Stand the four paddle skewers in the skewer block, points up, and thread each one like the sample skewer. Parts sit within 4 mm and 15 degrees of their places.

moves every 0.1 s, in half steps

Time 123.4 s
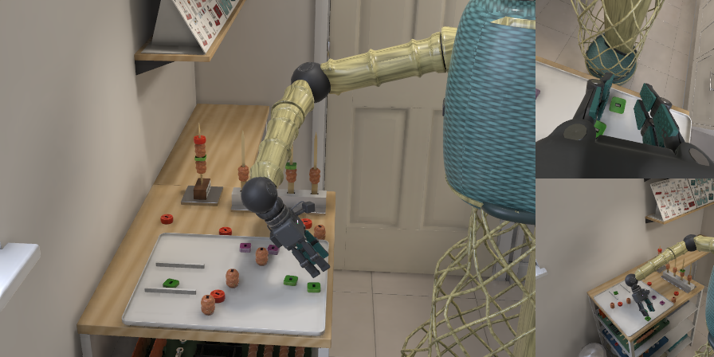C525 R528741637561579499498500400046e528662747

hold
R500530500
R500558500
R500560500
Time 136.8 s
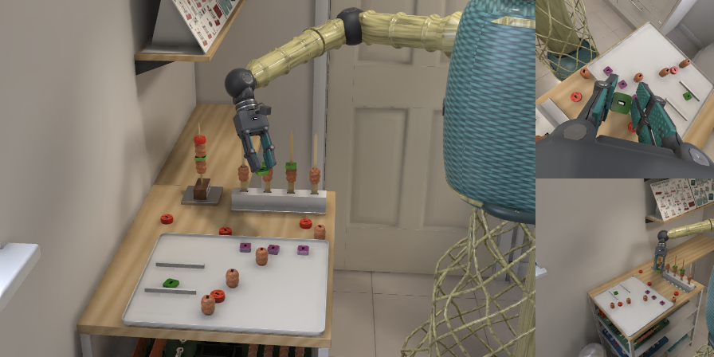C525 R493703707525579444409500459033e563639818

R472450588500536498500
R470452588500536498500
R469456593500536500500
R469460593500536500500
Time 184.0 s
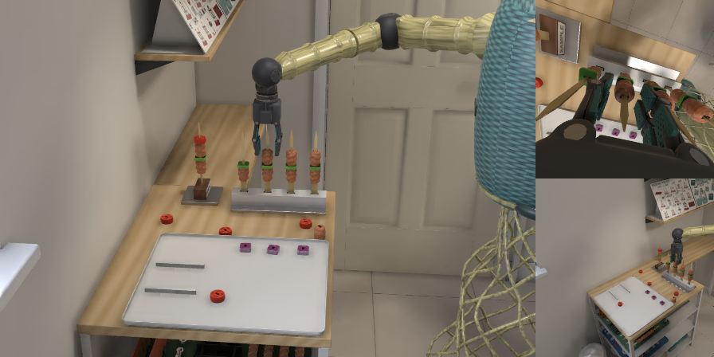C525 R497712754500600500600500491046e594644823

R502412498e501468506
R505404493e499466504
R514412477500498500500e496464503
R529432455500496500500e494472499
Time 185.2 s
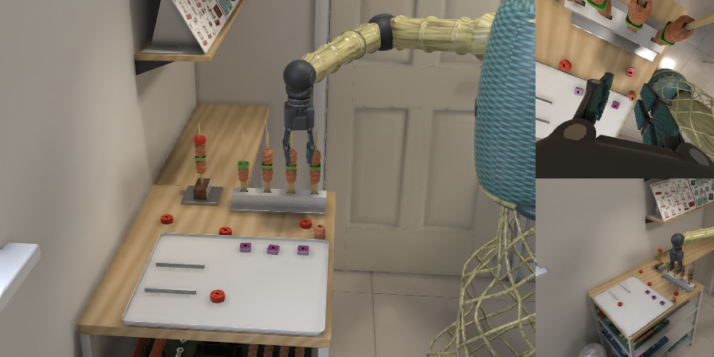C525 R520708719500600500600500503046e588644818

R537580443498492500500e486542480
R538582447500494500500e486548476
R534584448500494500500e485550474
R532586450500492500500e487550474
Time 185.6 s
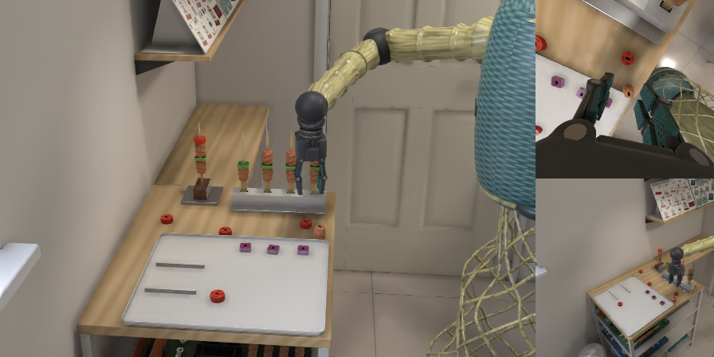C525 R527726708500600501600500508046e585654813

R530582452498492500500e489548473
R529576456498494500500e492546475
R523558466500496502500
R514538477500496502500
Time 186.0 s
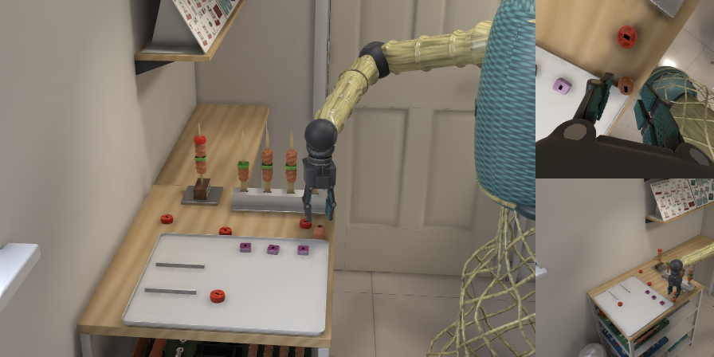C525 R533741700500600500599500512046e583663807

R506518489
hold
hold
hold
R502522502
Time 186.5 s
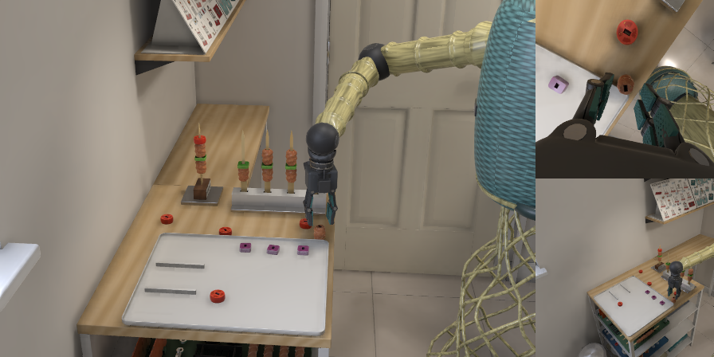C525 R533743699500600500599500513046e582664807

R503542504500502498500
R502544502
R500534500
R502520498
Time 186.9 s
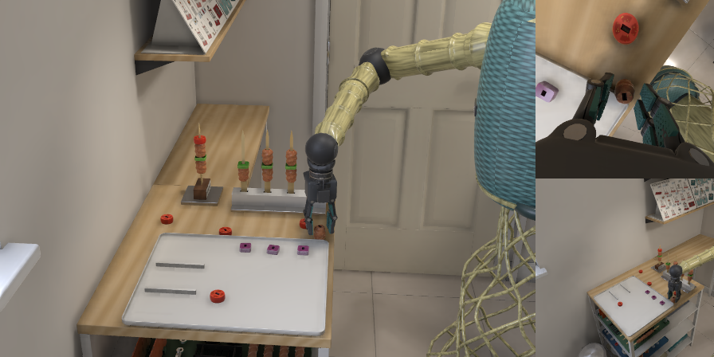C525 R534751700501600500599499512046e583668806

hold
hold
R500500502500500500477
hold
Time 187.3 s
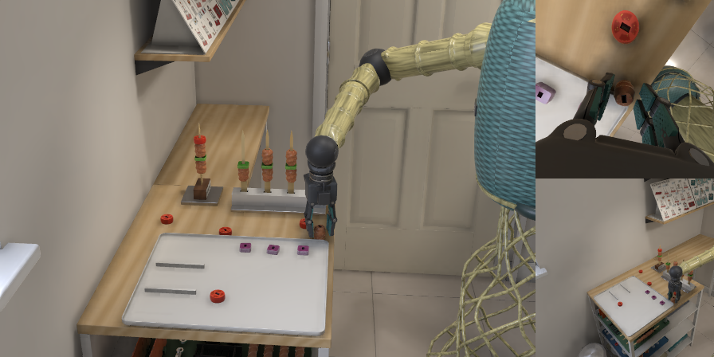C525 R534752700501600500599499512036e583668806

hold
hold
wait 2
R495472505500498500490e503492506
R486444513500494500500
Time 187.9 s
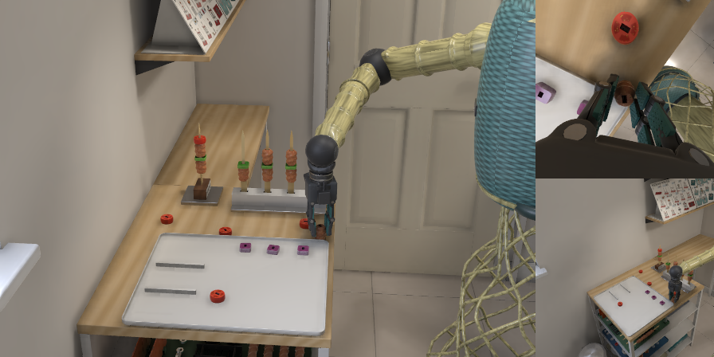C525 R534750700501600500599499513031e584668806

R472426527500486502500
R462422539500476500500
R453420547500470500500
R452422549500470500500e504446522
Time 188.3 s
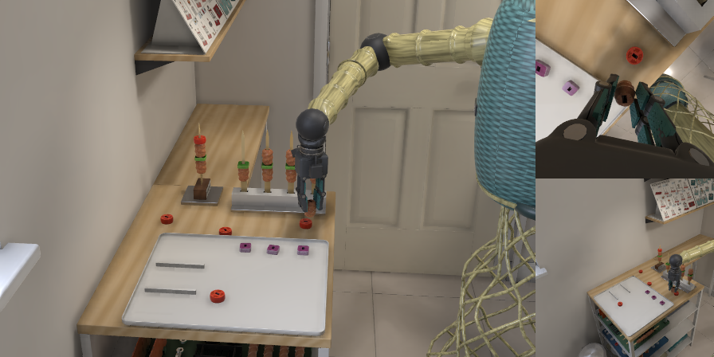C525 R526733708500600500596500529031e584656811

R452424549500470500500e505452519
R450424551500472500500e505450517
R450424551502472500500e505452515
R448426551502470500500e504454513
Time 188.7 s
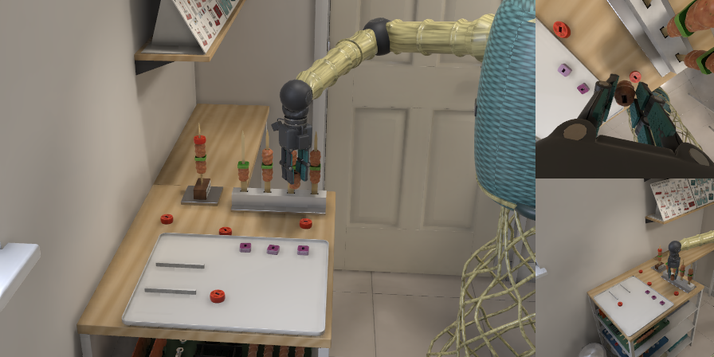C525 R515717719500600500587500549031e585645815

R448428551500470500500e504456511
R446428554500470500500e504460510
R446430554500470500500
R445432556502470502500
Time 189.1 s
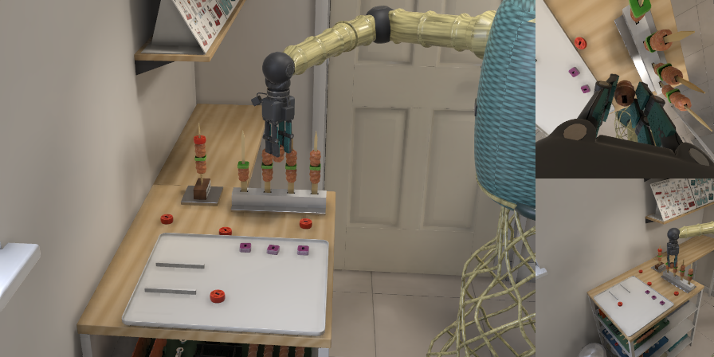C525 R503701731500600499574500567031e586636817

R443436556502470502500
R441440559500468502500
R441450559500470500500e493480495
R445462558500472500500e493486495
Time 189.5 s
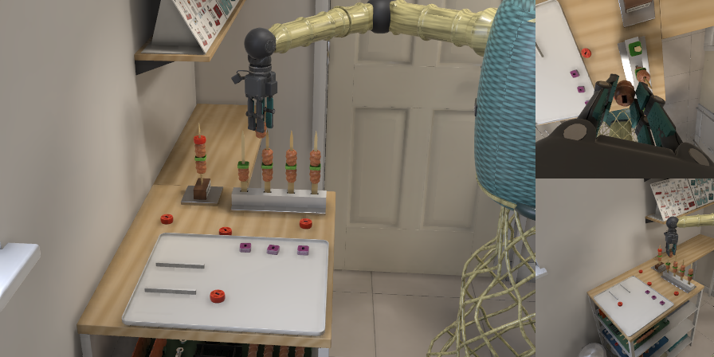C525 R491689743500600499556500583031e585629817

R455478544502478502500e493488495
R469490530502486502500e495498495
R484494513e495498497
R496500503
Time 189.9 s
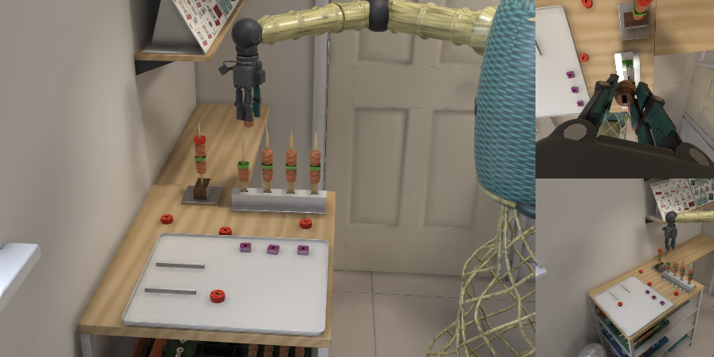C525 R483685751500600500547500588031e584628816

hold
hold
R485504507
R470508515
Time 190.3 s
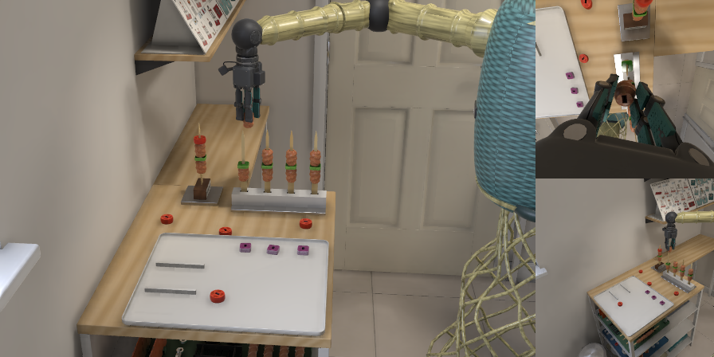C525 R482686751500600500547500588031e583628816

R474516513
R489522504
R498530500
R502536500
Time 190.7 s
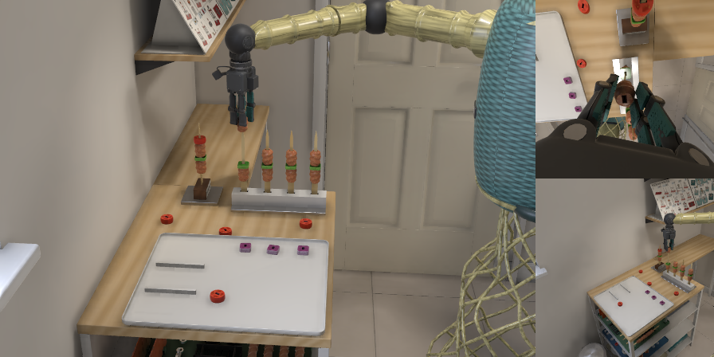C525 R479691753500600500547500588031e582630814

R500552500
R501568504e502534500
R501582506e502546498
R501584508
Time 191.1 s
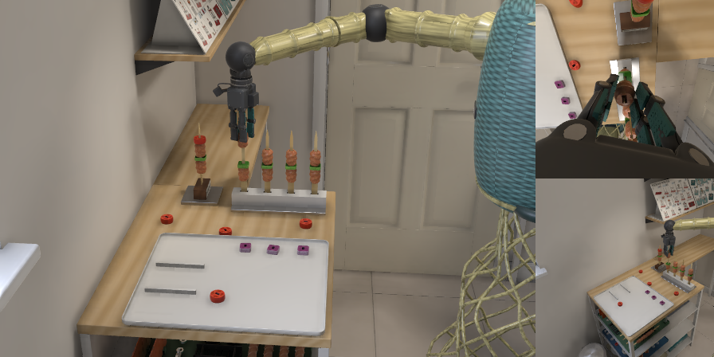C525 R479705754500600500547500588031e582637814

R501568506
R500546502
R500522500
hold
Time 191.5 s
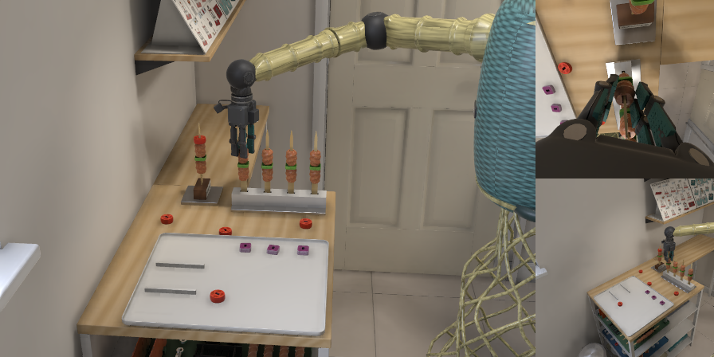C525 R479716755500600500547500588031e582641813

hold
hold
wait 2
R502498498
hold
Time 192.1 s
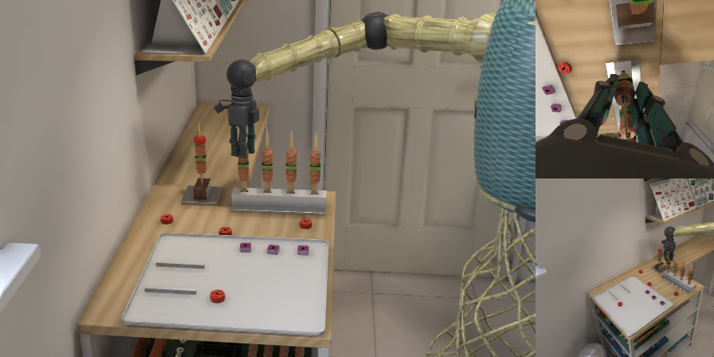C525 R479716755500600500547500588031e582641814

hold
hold
R500500498500500500515
hold
hold
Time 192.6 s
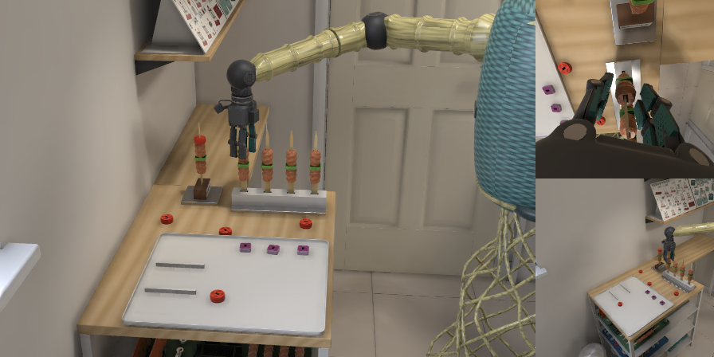C525 R479716755500600500547500588046e582641814

hold
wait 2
R500470500
R500440500
R502412498
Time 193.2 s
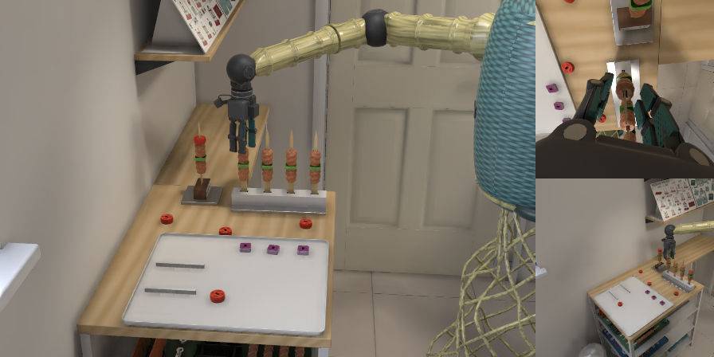C525 R479710755500600500547500588046e582638814

R499406496e501462504
R478412490502502502500e484466489
R456432479505506505500e469470473
R429460465510510510500e451480453
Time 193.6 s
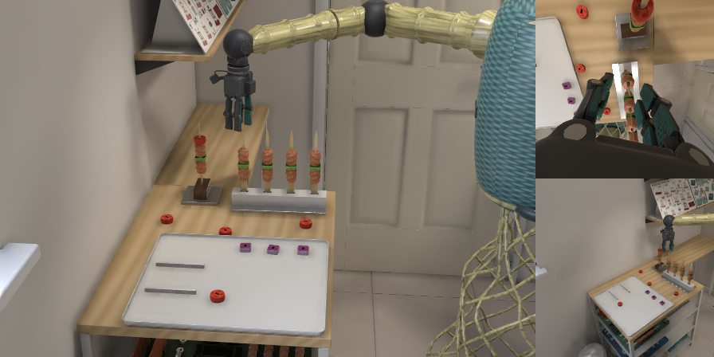C525 R474692753498600501548500587046e579631812

R412486458515512516500
R409518457517514517500
R414536460517514519500
R423558464516514522500
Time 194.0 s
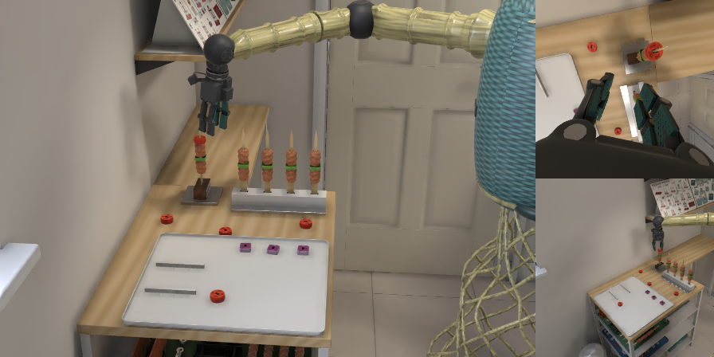C525 R456694744487598513557496582046e566629798

R428568468516514522504
R434576471516514522500
R438578470516514522500
R442582471516514520500e467546435
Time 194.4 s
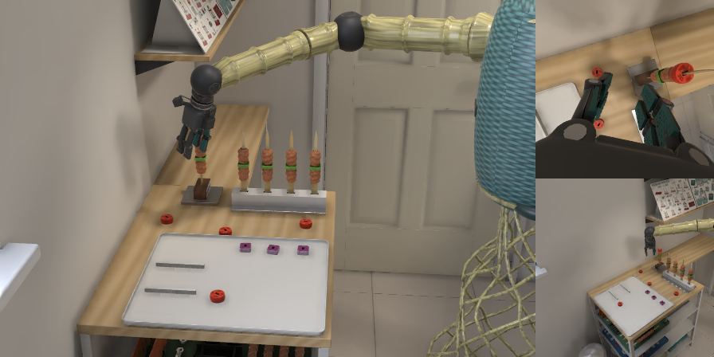C525 R441709738475593526566496575050e557636783

R443584473516512520500e465550427
R445588475516512520500e468552422
R447584475516514520500
R453584476516512520500
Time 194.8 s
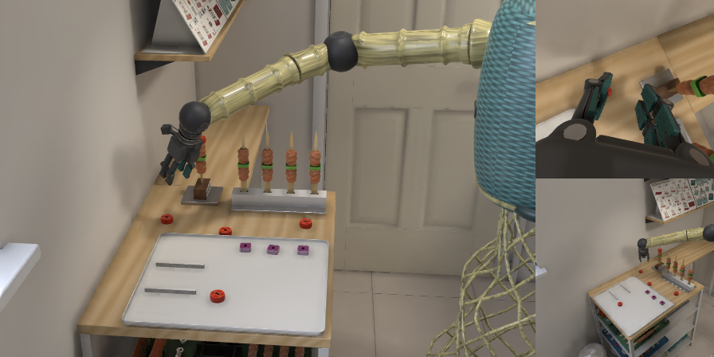C525 R429727733467586539574498567050e550646765

R456576479513510518500
R467560485511508514500
R480540489508506509500
R491518495505502505500
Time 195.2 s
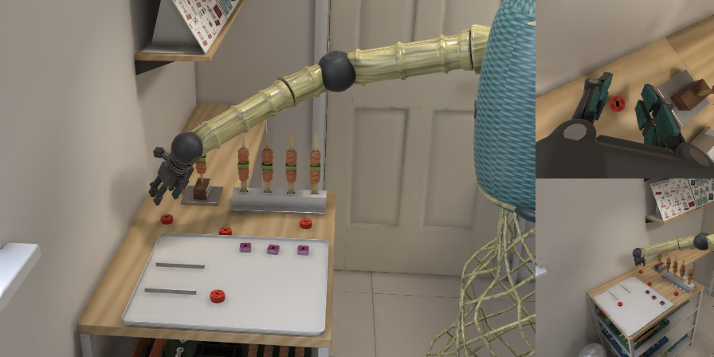C525 R421740729463580547578500562050e546655749

R498506498
hold
hold
hold
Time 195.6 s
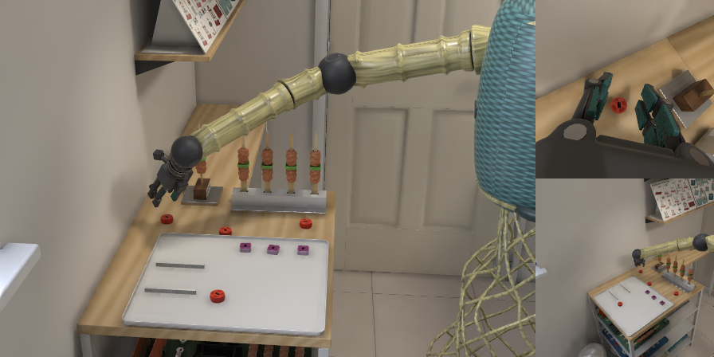C525 R421741729462579548578500562050e546656749

hold
hold
R500502500
hold
hold
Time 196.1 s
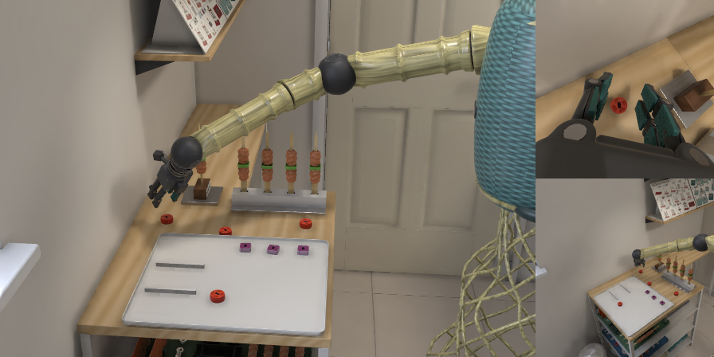C525 R421741729462579548578500562050e546656748

hold
R502516502500502500500
R502536502
R502550502500502500500
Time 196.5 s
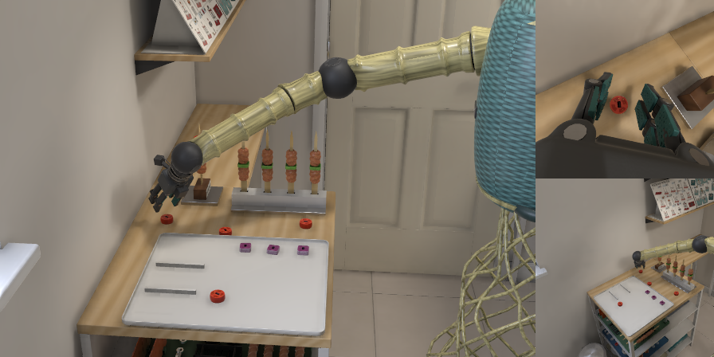C525 R421746729462579548579500562050e546658747

R502548502
R502540500500502500500
R502526500
R500512498
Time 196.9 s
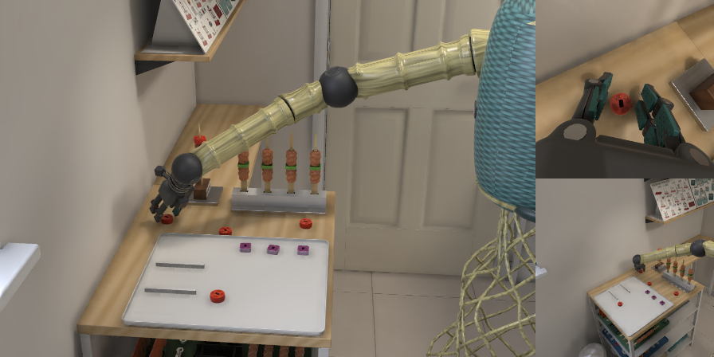C525 R421754730463579549580500561050e547663742

hold
hold
R502498502500500500477
hold
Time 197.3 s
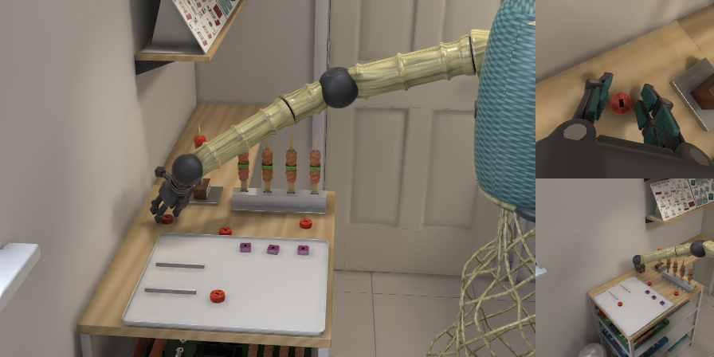C525 R422754730463579549579500561042e547664742

hold
hold
R500500498
hold
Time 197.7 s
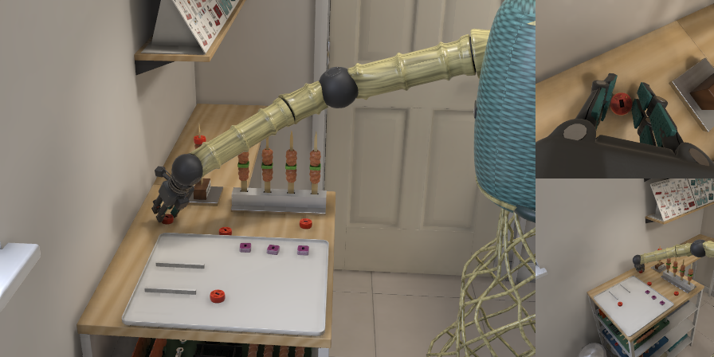C525 R422754729463579549579500561037e547664742

hold
hold
R509472503
R519442505500498500500
R537418512500494500500
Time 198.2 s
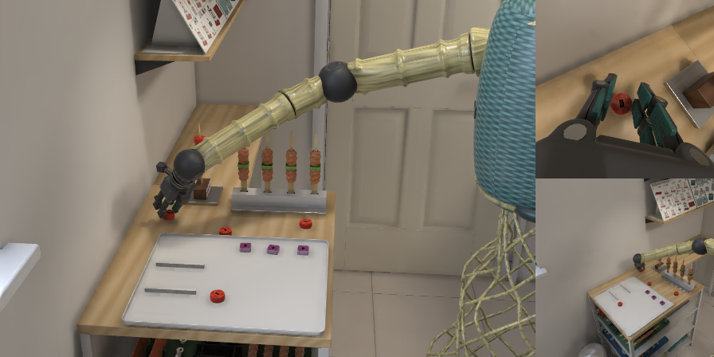C525 R423748730462579549579500561037e547659749

R551410516500490500500
R560406518500490500500e532438618
R562410518500490498500
R564412518500490498500
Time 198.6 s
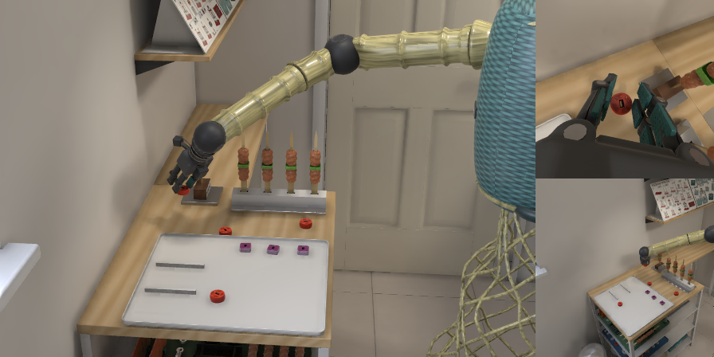C525 R436729733458578546574501567037e553646773

R566412517500488498500
R568416519500488498500
R570418518500490498500
R574422520500490498500
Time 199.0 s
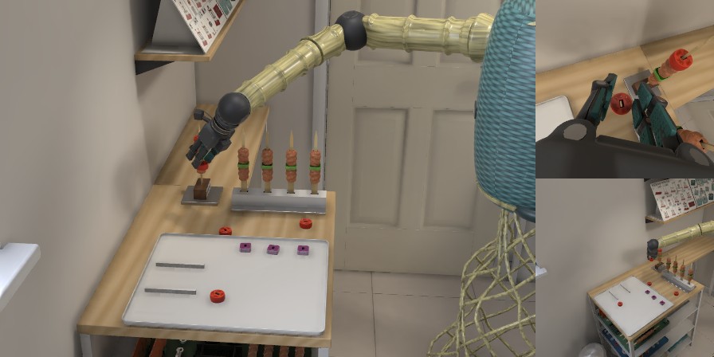C525 R450711737454578542568501574037e562634791

R578424519500488498500
R581430521500488498500
R585434524500488498500e563466570
R590442525500488498500
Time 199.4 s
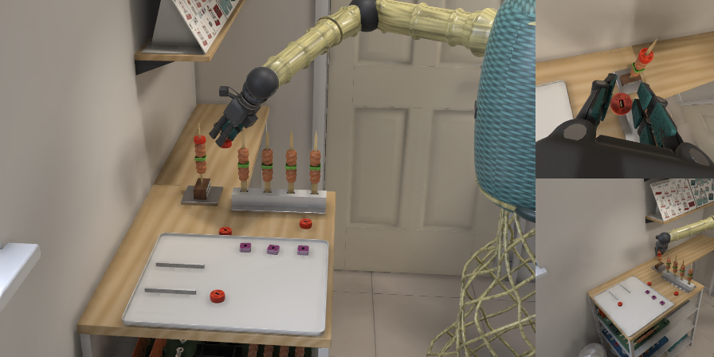C525 R468696742451579537560500580037e574624807

R593450525500486500500
R599462524500486498500
R602470525500488498500
R600484526500488498500
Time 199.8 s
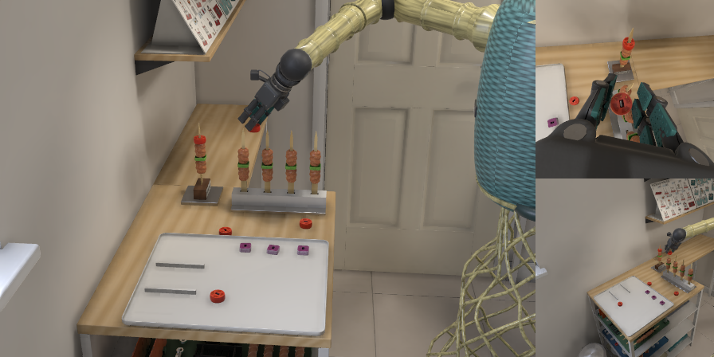C525 R489688747447579532552501585037e591619822

R593496525502490500500e575502550
R572502518502492500500
R548506510500494498500
R523504504
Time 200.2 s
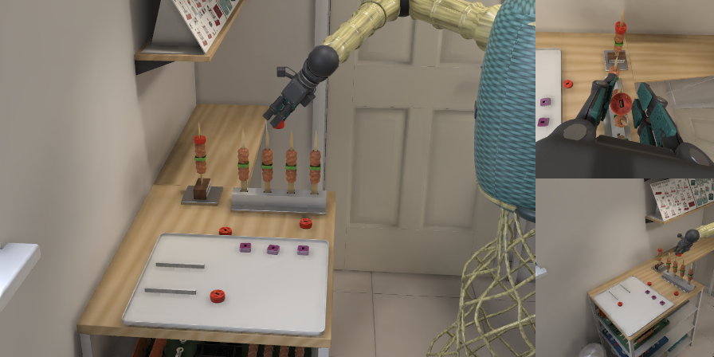C525 R504688751445579528546500589037e604619831

hold
hold
hold
R518500501
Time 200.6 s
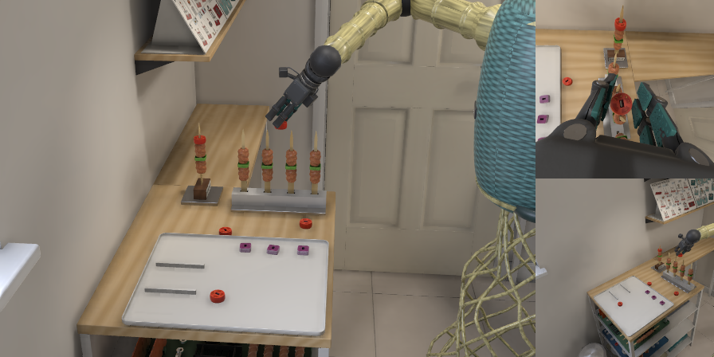C525 R505688751446579528546500589037e605619831

R537502504
R541504503
R531510503
R514518500
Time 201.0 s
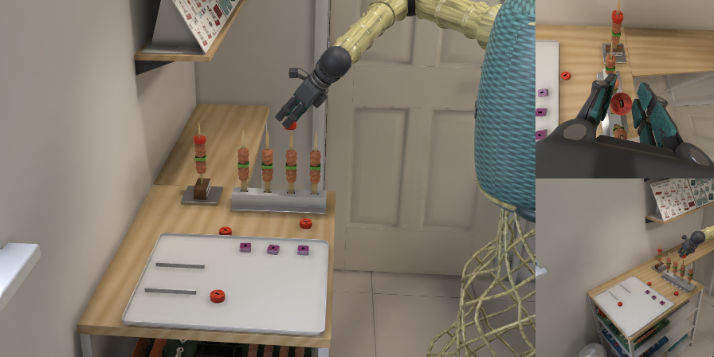C525 R513689752445579528546500589037e609620834

R504524499502502498500
R500528500
R500534500500500500500
R500546498e496528499
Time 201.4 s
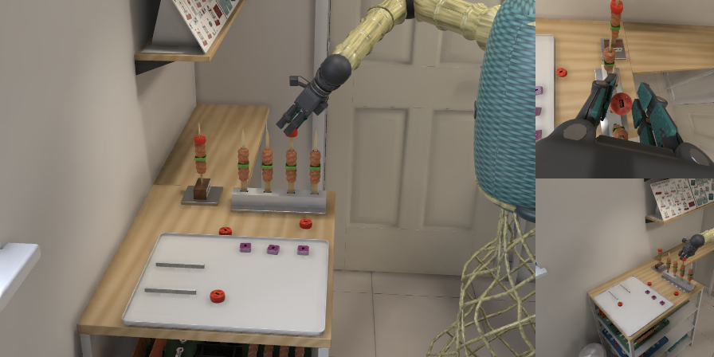C525 R513696753446579529547499588037e608622833

R499556496e491532497
R499550496
R501536496
R502518498
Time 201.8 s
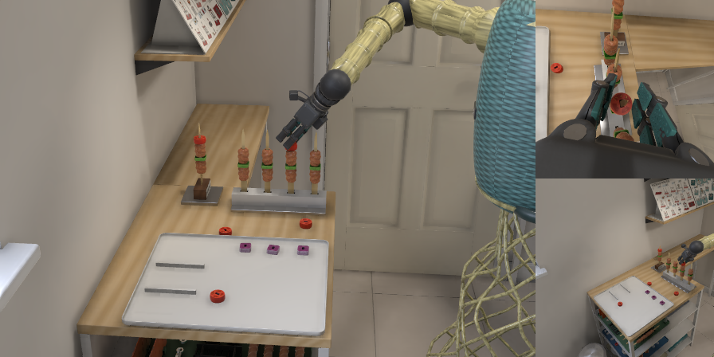C525 R513706752446579529547500588037e607628832

hold
hold
R500500500500500500514
R500500500500500500513
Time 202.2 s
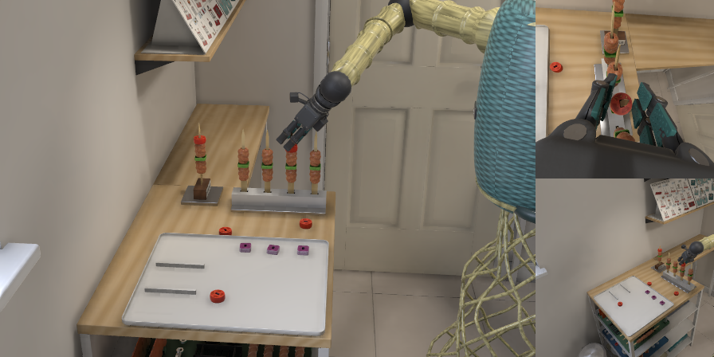C525 R513707752446579529547500588037e607628832

hold
hold
hold
hold
R500470498
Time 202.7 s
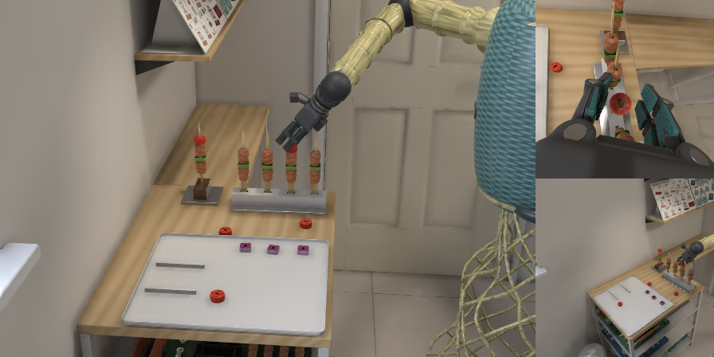C525 R513706752446579529547500588050e607628832

R501440496
R506418485500500498500
R512418465499500494500e489464494
R519440436494498487500e468476481
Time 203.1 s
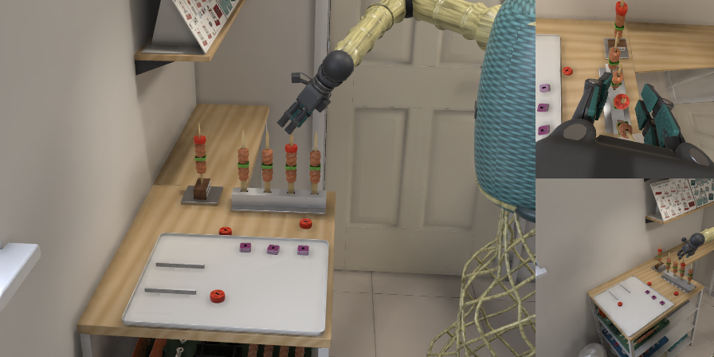C525 R515690747448581528546500589050e607621832

R526478416490498477500
R527528418487498472500
R520566430485498472500
R517590446485498472500
